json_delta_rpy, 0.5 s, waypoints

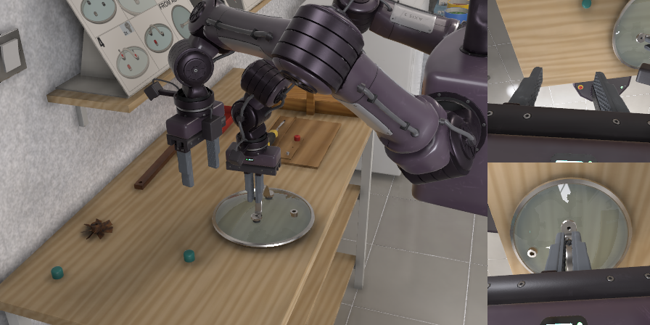R 471 98 99, 0 0 -100, 98 20 0, 8. L 469 299 273, 0 0 -100, -9 -100 1, 66. Base. Camera -89 1085 830, 44 -75 -49, -87 -49 -4

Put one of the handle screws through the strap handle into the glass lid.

{"right": {"position": {"x": -1.0, "y": -2.1, "z": -26.1}, "grip": 0.00}, "left": {"position": {"x": -0.3, "y": 0.0, "z": 0.1}, "rotation": {"roll": 0.1, "pitch": 0.0, "yaw": 0.0}}, "base": {"forward": 0.1, "left": 0.0, "turn_left": 0.0}}
